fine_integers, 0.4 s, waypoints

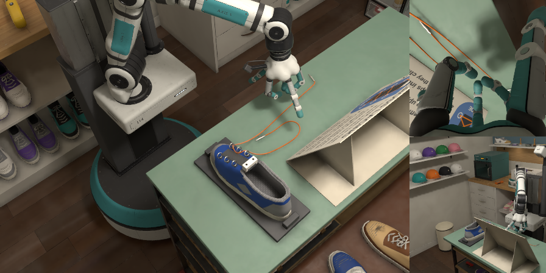R 515 287 63, 16 0 -99, 8 100 1, 13, tips 0 -14 133, 110 -36 132, 9 12 133, -8 12 133, -113 -37 129. Base. Camera 1087 -420 1114, -48 33 -81, 66 75 -8
51464,28657,6301,1225,29823,83,1257,0,-1421,13255,10974,-3559,13202,874,1167,13264,-778,1171,13263,-11313,-3708,12873,0,0,0

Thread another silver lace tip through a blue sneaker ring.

52515,24804,5814,-9812,28307,-832,1284,0,-1416,13261,11402,-3692,12879,885,1193,13284,-789,1197,13283,-11304,-3707,12883,-4,13,0
